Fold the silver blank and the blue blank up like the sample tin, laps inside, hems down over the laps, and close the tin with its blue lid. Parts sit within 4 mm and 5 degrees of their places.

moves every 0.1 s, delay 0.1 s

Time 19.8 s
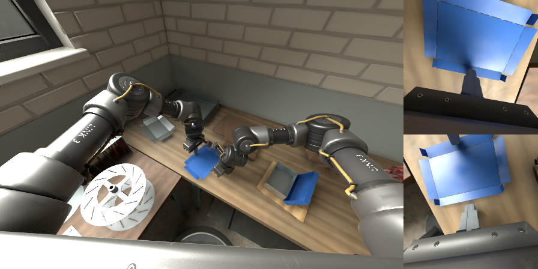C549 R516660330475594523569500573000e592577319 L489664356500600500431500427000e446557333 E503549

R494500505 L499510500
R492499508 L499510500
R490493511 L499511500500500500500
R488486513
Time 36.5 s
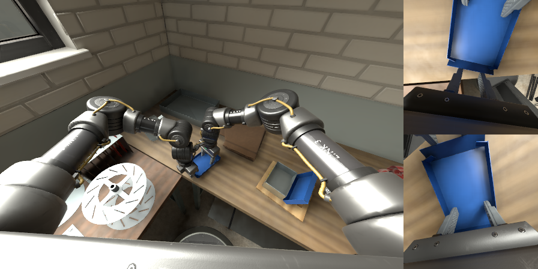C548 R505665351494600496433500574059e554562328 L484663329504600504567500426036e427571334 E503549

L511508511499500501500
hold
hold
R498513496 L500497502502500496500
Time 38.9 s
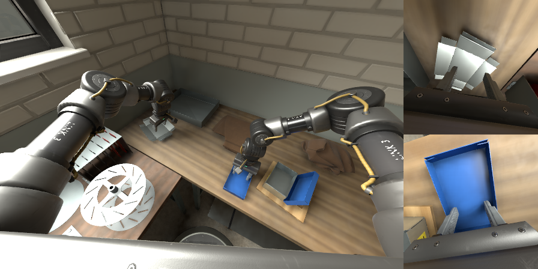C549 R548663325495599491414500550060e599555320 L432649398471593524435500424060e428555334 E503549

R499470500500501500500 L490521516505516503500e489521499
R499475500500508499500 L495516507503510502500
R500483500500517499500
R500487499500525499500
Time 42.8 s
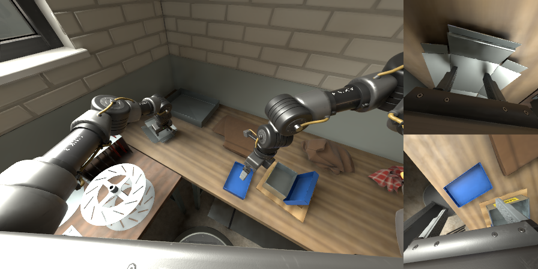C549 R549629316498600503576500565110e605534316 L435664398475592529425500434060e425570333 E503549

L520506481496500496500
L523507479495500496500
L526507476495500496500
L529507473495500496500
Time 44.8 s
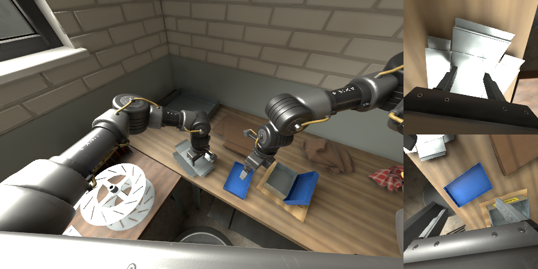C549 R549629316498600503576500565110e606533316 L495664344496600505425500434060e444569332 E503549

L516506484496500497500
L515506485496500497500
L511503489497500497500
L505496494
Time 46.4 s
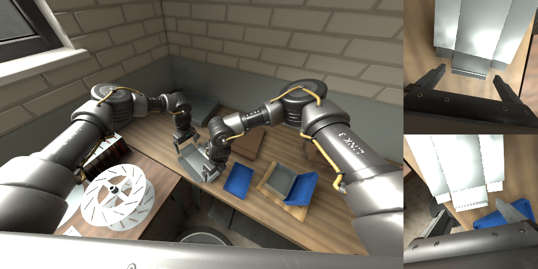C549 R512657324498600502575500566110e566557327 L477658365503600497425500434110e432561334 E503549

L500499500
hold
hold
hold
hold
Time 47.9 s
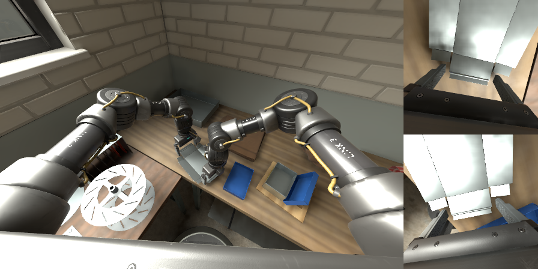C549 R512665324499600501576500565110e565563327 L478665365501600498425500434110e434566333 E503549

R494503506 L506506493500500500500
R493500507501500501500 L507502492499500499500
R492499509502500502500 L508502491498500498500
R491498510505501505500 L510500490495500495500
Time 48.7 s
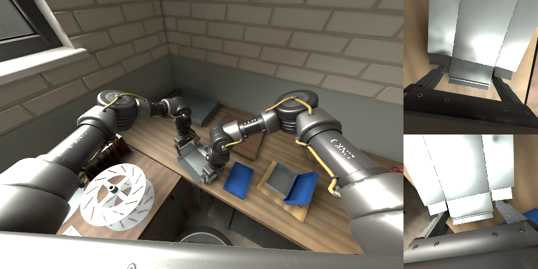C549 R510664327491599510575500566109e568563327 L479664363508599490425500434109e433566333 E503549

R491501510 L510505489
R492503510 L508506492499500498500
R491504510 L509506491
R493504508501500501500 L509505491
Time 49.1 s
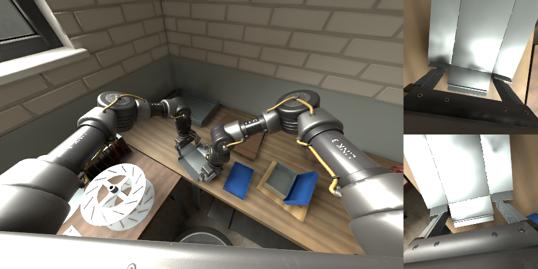C549 R508664329490599512576500565110e567563327 L481665361510599489425500434110e433568333 E503549

hold
L506502494
hold
R498499503 L505500495499500499500
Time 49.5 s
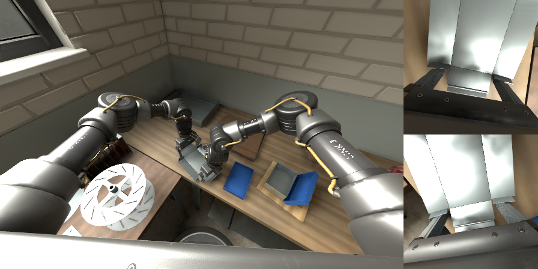C549 R508665329490599511575500566110e567563327 L482665361510599489425500434110e433568333 E503549

R502491499499501499500 L501492500501500501500
R506482496497499497460 L496482503502499503460
R509479500499490497460 L491478499501490503460
R511481509502480498460 L488481490498479502460
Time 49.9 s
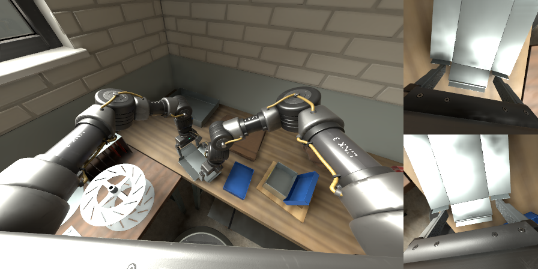C549 R510659329493599509572499570096e567558327 L480659361507599492428499430101e431564333 E503549

R514485520504470498460 L485485480496469501460
R518487528505463498460e517477499 L482487474494463502460e462498495
R518491530505460498460e516479499 L482491471493460502460e466494496
R515493530506459498460e512484498 L486493471493459502460e469499494
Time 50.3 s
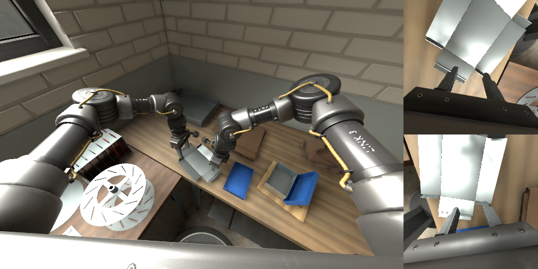C549 R517654339490599511529492595039e574550327 L473654351510599489471492405043e417562332 E503549

R507498530506459498461e506491499 L493499469494459502460e473507493
R500503532506458498500e501501500 L499504468494459502471
R494507534506459498500e495509501 L505507467493459502500
R492509535506460498500e488507502 L508509465493460502500
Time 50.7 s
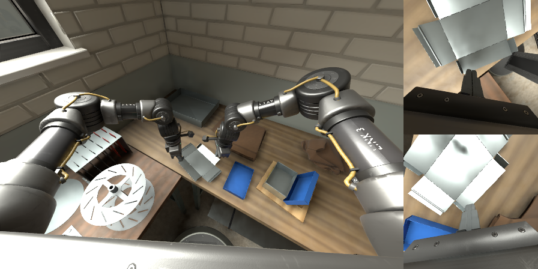C549 R517654352486598512470484594000e574549327 L472654338514598488530484406000e408567329 E503549

R491508531506465499500e486506502 L509509469495466501500
R492506524505473499500e490511501 L507506476496473501500
R496504513503485499500e495510501 L504503486497484501500
R499501504501495500500 L502501495
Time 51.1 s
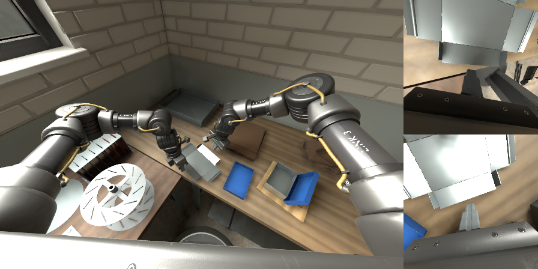C549 R514657362483598512437480575000e570553327 L475657328517598488564479426000e406573327 E503549

hold
R500501499500500500500
hold
hold
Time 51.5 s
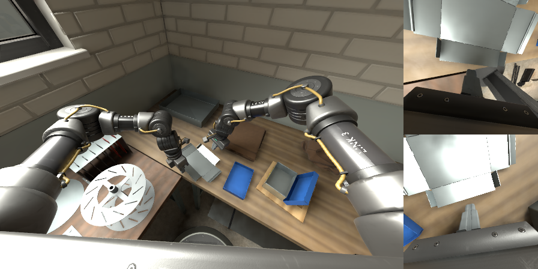C549 R514658363483598512436479574000e570553327 L475658327517598488564479426000e406574327 E503549

R500507499500499500500 L501507499501499499500
R500514499499498501500 L502515498501498499500
R499517499499498501500 L502518498501498499500
R497515499500498501500 L503514500501498499500
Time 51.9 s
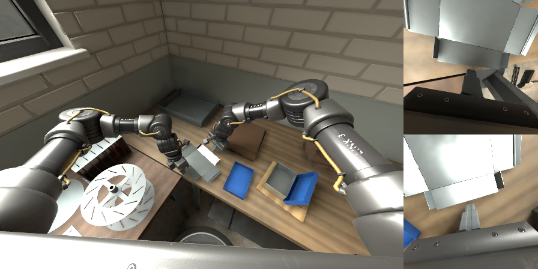C549 R514662362482598511435480573000e569557327 L476662327519598489565479427000e405578326 E503549

R494510495500499501500 L506508503
R492504492 L509501507
R491501491 L510497508
R488500489499499501500 L512496510
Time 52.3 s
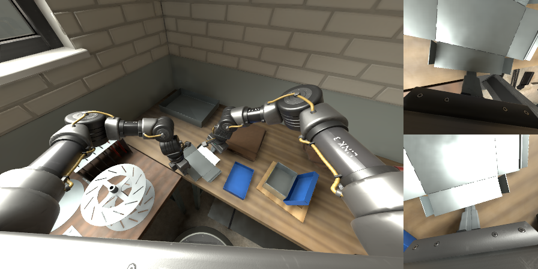C549 R513665362482598512435479573000e568559327 L477665328518598488566479428000e408579327 E503549

R486499489 L512494510
R486497488498498502500 L511493510
R486496489 L510492510502499497500
R487495489498498502500 L510491509
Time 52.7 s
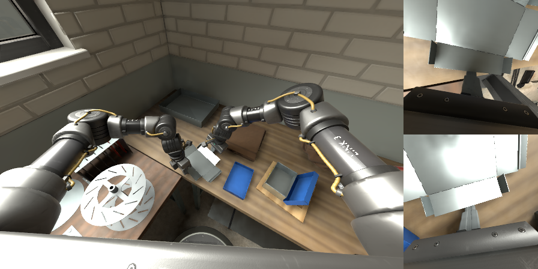C549 R513663361483598514435479573000e568558327 L478663329517598487566479428000e409578328 E503549

R487494489498499501500 L510491509502499498500
R487494489498499501500 L509491509501499499500
R487495489499499501500 L510493509500500500500
R487497489500499500500 L510495509500500500500e513490506
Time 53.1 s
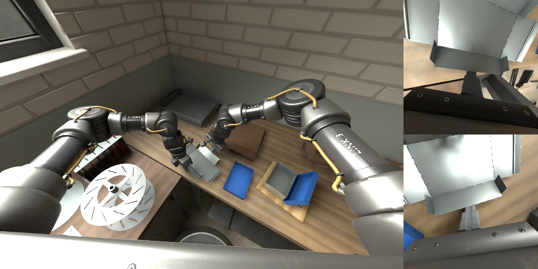C549 R511659360485598515435479573000e567555328 L480659330516598486566479428000e412575329 E503549

R486501488 L512499510500500500500e514489506
R486505488500499500500 L512503512500500500500e518492506
R488505490 L511504511
R490505491499500500500 L510504509500499500500
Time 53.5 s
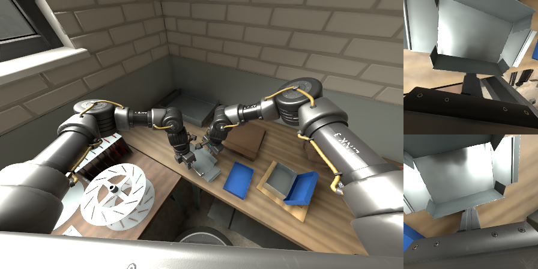C549 R506659356485598516434478572000e564555328 L483659334515598485566479428000e417571331 E503549

R492504493 L508503507
R493503493 L506502506
hold
hold
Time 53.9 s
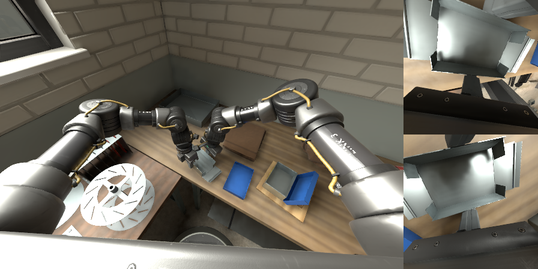C549 R505660355486598516435479573000e562555328 L485660335514598484566479428000e420572331 E503549

R495502496
hold
R496501497 L502499501
R502495502 L496494496501500499500
R508487506498499501500 L490487493502500499500
R514482504e512483500 L485484497502500500500e488495500
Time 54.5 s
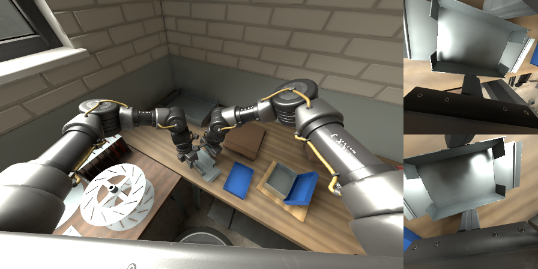C549 R506659355486598515434479572000e564554327 L484658334515598485566479428000e417570331 E503549

R515483494498500499500 L485484506502500501500e488487500
R519486483497500498500 L482486516502500502500e490480501
R523488477497500497500 L478487524502500503500e493473502
R524491473497500497500 L476491527502500503500e493478501
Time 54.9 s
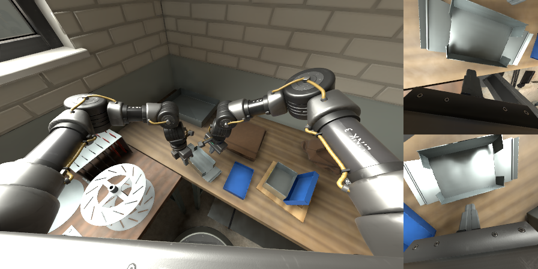C549 R513652351487598512434483573000e571546327 L477652338513598488566483427000e412563331 E503549

R522494472497500497500 L478494528503500503500e496484501
R517500468497500497500 L483501531503500503500
R509506464497500497500 L491506536503500503500
R500513458497500496500 L500512542503500504500
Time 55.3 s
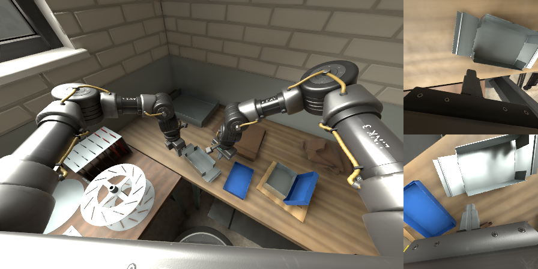C549 R521651339491599508433488573000e576545326 L469651351509599492567488427000e413559332 E503549

R494515456497500496500 L507514545503500504500
R492514460497500497500 L509513541503500503500
R493511467e482510502 L508511532
R496506481499500499500 L505506518502500501500
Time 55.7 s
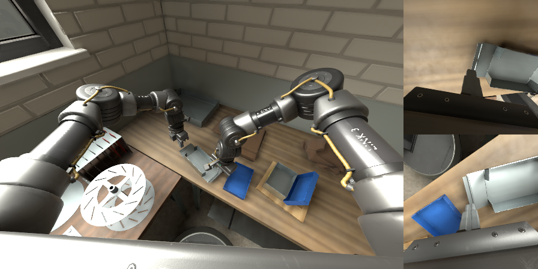C549 R519657321496600505433494574000e569550327 L471656368504600495567493426000e429562333 E503549

hold
L500501500
hold
hold
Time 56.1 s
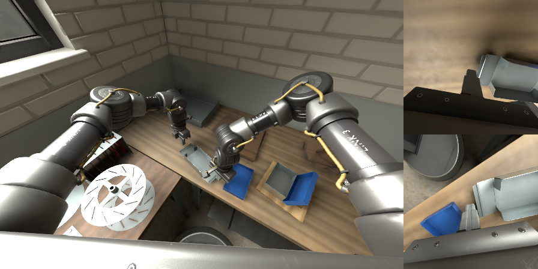C549 R518658318497600504433495574000e568551327 L472658371504600497568495426000e431563334 E503549

L501500500
R500504500 L501504500
R500511500 L500511499
R500515500 L500516498
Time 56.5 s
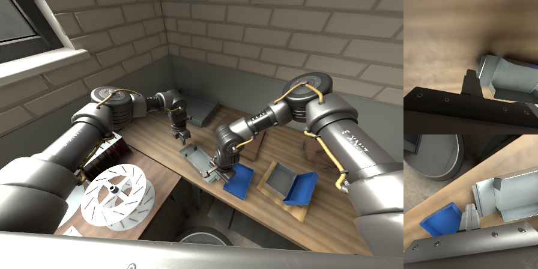C549 R518660319497600504433495574000e568553327 L472660371504600497568495426000e431565333 E503549

R499515500 L501516497
R497511502500499500500 L503511496
R494505506 L505504493
R493498508 L507497492500500500500
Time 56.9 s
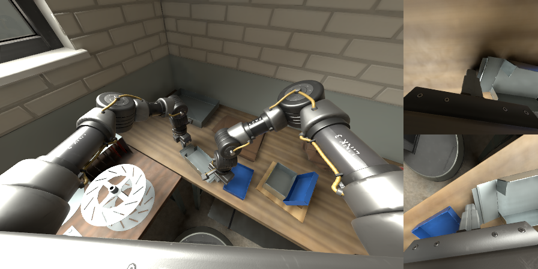C549 R517665319497600504432495573000e567557327 L473665369503600497568495427000e432568333 E503549

R494492507 L507492492
R492488509 L509490491
R490488511 L511490489
R488489513500501500500 L512491488499501500500
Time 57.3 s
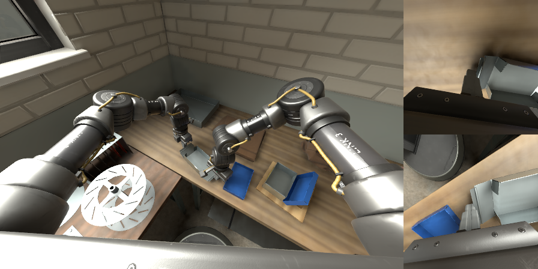C549 R516661322497600503432496573000e565554328 L474661368503600498568496427000e431565334 E503549

R487492514 L513494487
R488496514500500500500 L513499487500500500500
R487500514 L513502487
R488503514 L512505488e505500501
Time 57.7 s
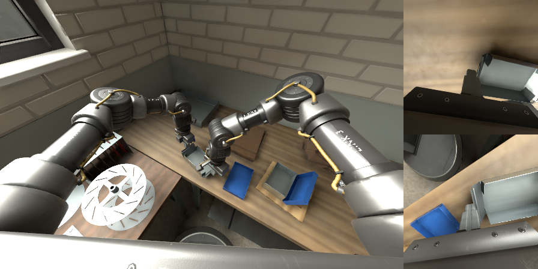C549 R512658326498600502432497573000e562551328 L478658363502600499568497427000e431564334 E503549

R490503511 L510504490499501500500
R493503509 L509503491
R495503506 L507504493
R496503505 L505505495
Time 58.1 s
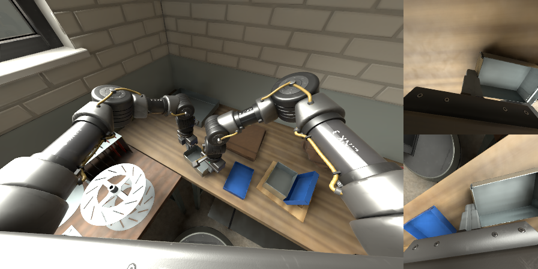C549 R509658329498600502432497573000e560552328 L481657361502600498568498426000e432563334 E503549

hold
hold
R502494498508500507500e518492500 L498495502492500493500
R506485495516500514500 L495486505484500486500
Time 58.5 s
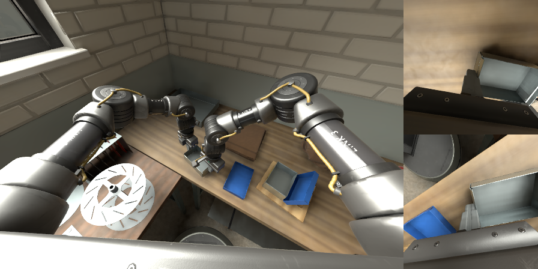C549 R509657329495600506432493573000e562550328 L481657360505600495567493426000e431563334 E503549

R502478498521500519500 L498479502479500480500
R495479504522500521500 L506479494477500479500
R492488508518500517500 L509488491482500483500
R493498509512500511500 L509498492488500489500
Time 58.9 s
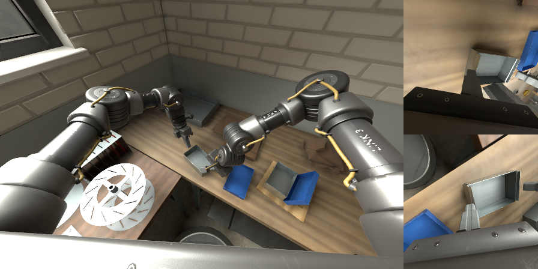C549 R508649330470589533439455566000e579552326 L482649359531589467560455434000e430564334 E503549

R493508508506500506500 L507508493494500495500
R493513507 L505513493498500498500
R495514505 L505514493
R494518506498500498500 L505519492501500502500
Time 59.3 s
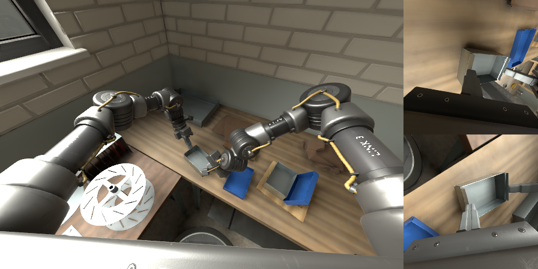C548 R506651333465585539442448563000e582558327 L484651359535586463558449437000e431567334 E503549

R493521507489500490500 L505521492509501510500
R495522505479500481500 L501519496518500519500
R500519501472500474500e438483505 L499517499524500524500e502492500
R502513498472500475500e440489501 L497513501524500524500e516490501
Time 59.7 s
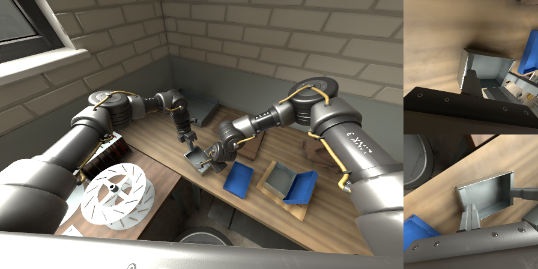C548 R505654335485597517434477572000e566551329 L486654357515598485566479428000e430565335 E503549

R502503497483500486500 L496504502514500514500e512491502
R503495497495500497517 L496496502502500503517e501489502
R505493495505500504500 L493493505494500496500
R507493492509500507500 L492493507492500492500
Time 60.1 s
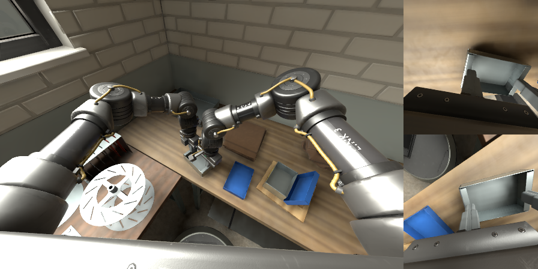C549 R506652332494600506432491573006e561548327 L485652356505600493568491427000e432560333 E503549

R505496493506500505500 L495496504
L498499502498500498500
hold
hold
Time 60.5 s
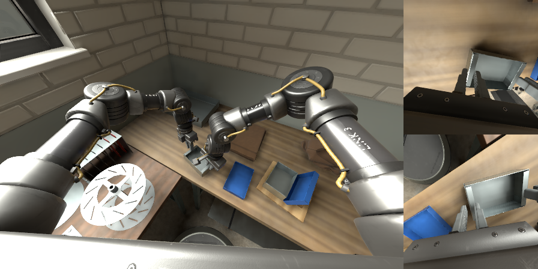C549 R507651331490599512433485573017e565548327 L483651358511599488567484427017e429560334 E503549

hold
hold
hold
R500508500502500502500 L499508499498500498500
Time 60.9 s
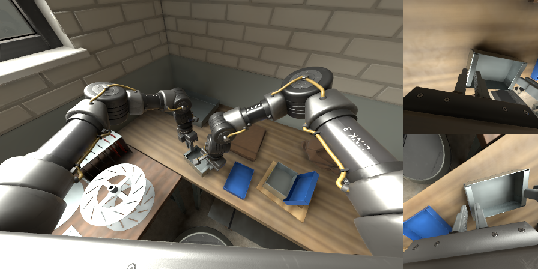C549 R507651331490599511433485573017e565548327 L483651358511599488567484427017e429560334 E503549

R499515499505499505500 L498515499495499496500
R500517498507499507500 L498516500493499493500
R502514498509499509500 L499514502491500491500
R501516499509500509500 L500517501490500490500
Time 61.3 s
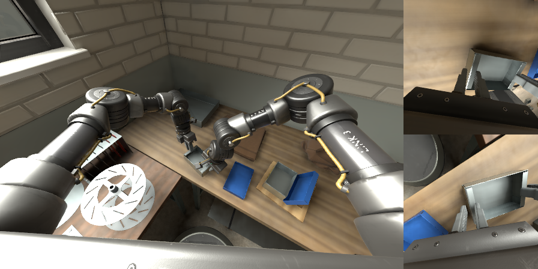C548 R507655332480595523435470570019e571554328 L483655359520596479565471430019e428565335 E503549

R500518500508500508481 L500518500490500492481
R500516500504500504500 L500515500494500495500
hold
R501508498498499499500
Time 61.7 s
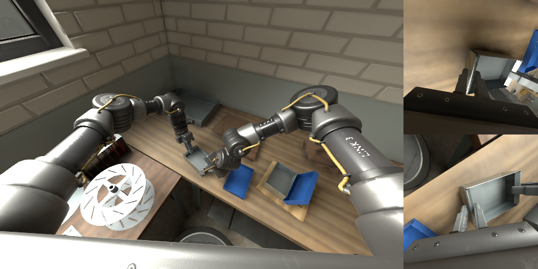C549 R506658331472591531438458567012e577560326 L483658357529591470562458433014e429569333 E503549

R500506499498499498500 L499506500502500502500
R500509500494500495500 L500510500505500505500
R499513501490500492500e478495503 L500513499508500508500
R500515500486499488500 L500515500511500511500
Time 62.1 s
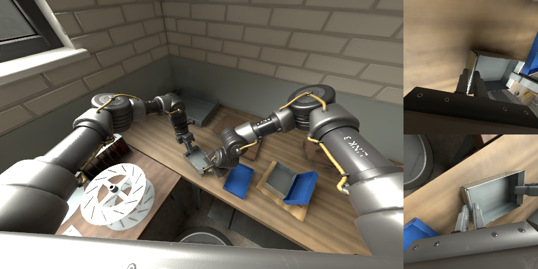C548 R506658333477594525436466569011e572557328 L483659359522595477564468431010e429568334 E503549

R501516499485499486500 L499514501513500513500
R501514499486500487500 L498514501512500513500
R502511499488500490500 L498512502510500511500
R503508498492500494500 L497510503506500507500
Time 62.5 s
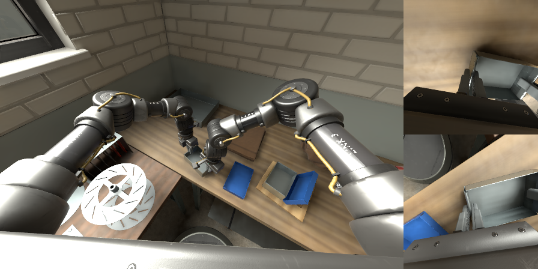C548 R507660332495600506432492573006e560555328 L483660359505600495568493427006e432566334 E503549

R503507498495500496500 L496508503503500504500
R501507500496500497500 L498508501503500503500
R499507502497499497500 L500508499503500503500
R499506503 L500507498
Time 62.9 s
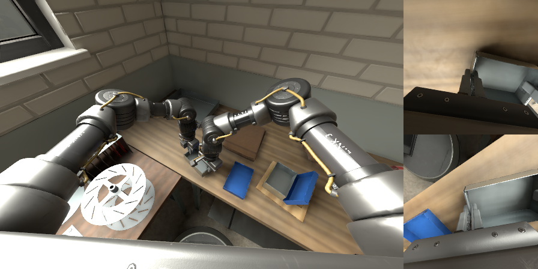C548 R507660331500600500432500573005e556555328 L483660359500600501568500427005e433565334 E503549

R499505502 L500506499
hold
L500506499499500500500
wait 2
R500501501 L500501501500500500500
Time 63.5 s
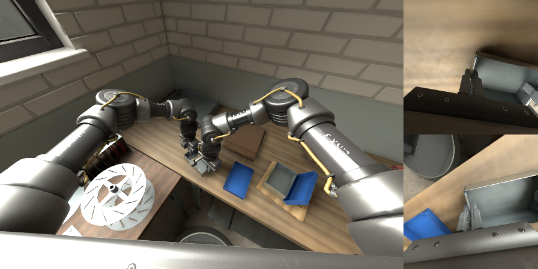C549 R507660331500600500432500573005e556555328 L483660358500600501568501427005e434565334 E503549

hold
hold
hold
R500500500 L500500500
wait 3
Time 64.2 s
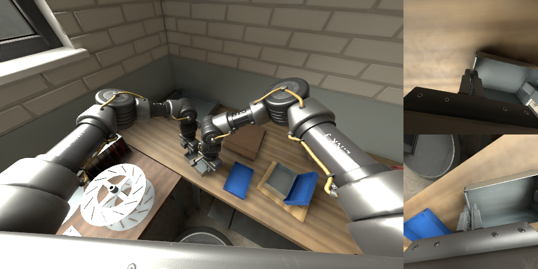C549 R507660331500600500431500573005e556555327 L483660358500600501568501427005e433565333 E503549

hold
R500500499500500500521 L500500500500500500521
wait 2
R500500500
hold
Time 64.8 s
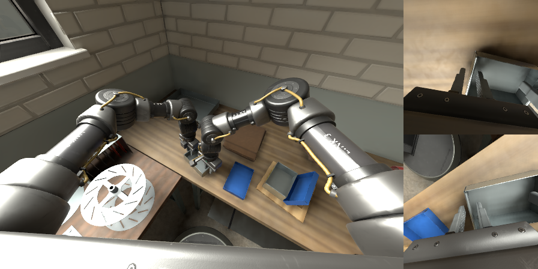C549 R507660331500600500431500573026e556555327 L483660358500600501568501427026e434565333 E503549

hold
R500495501 L500495499499500500500
R499485501 L500486498
R499477500 L500478498
R500474499 L500474499e499476503
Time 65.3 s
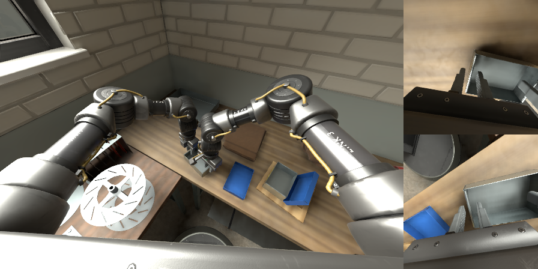C549 R506655331500600500431500573026e557551327 L483655357500600500568500427026e433562333 E503549

R503475499500499500540 L500477499500500500540e499476502
R508476498500496500540 L500483500500500500540e499483501
R520480494500493500540 L498487500499500500540e497487499
R533486490500491500540 L496485501500500500540e497481500
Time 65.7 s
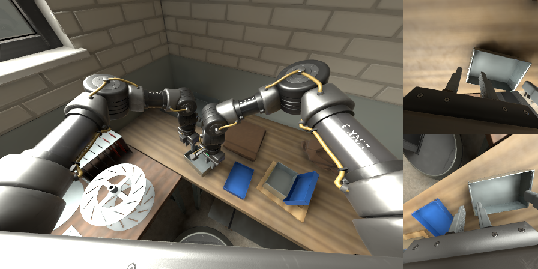C549 R511645330500600501428500569041e562542327 L483647357500600500568500427054e432554334 E503549

R547495485499490500527 L494483500500500500540e494479500
R556503481499490500500 L493482500500500500540
R556511481500491500500 L491485500499500500540
R551517483500492500500 L492490501
